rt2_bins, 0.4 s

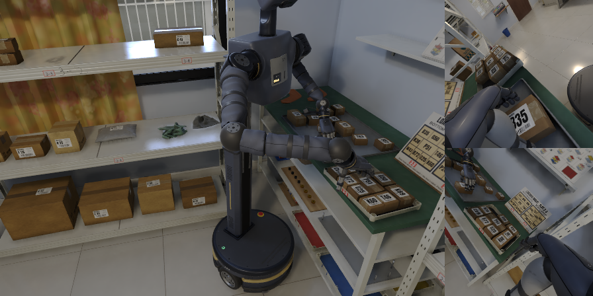R 559 -194 296, 3 13 -99, 23 96 14, 96, tips 15 -12 123, 21 106 124, 4 106 125, -13 107 122, -28 104 102. L 202 373 56, 0 0 -100, -74 67 0, 85, tips 15 3 125, 21 -97 125, 4 -96 125, -13 -97 122, -27 -98 106. Base. Camera 806 -1077 940, -60 61 -52, 73 68 -4

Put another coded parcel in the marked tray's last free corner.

0 128 128 128 128 128 128 0 128 128 128 128 128 128 128 128 128 128 128 128 128 128 128 128 128 119 128 128 128 30 128 128 128 128 128 128 128 128 128 128 128 128 128 128 128 128 128 128
